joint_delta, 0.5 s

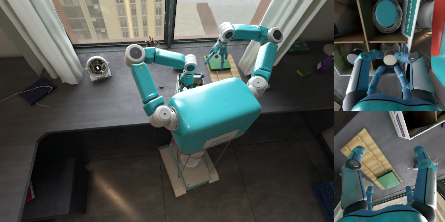R joints 97 67 -59 123 116 -100 81, 342 -203 1077, 0 -1 -100, 100 0 0, 126, tips 0 -71 123, 71 0 123, 0 70 123, -71 0 123. L joints 113 36 -80 125 -70 76 -42, 261 34 991, 0 1 -100, -89 -46 0, 36, tips 0 24 123, 25 0 123, 0 -25 123, -25 0 123. Torso joints 395. Base. Camera -351 424 1930, 46 -21 -87, -35 -94 4

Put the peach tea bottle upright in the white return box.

Ri500500499m500500500r499500500 L499487496480507509490501t500500500i501500500m500499500r500500501 B500500500
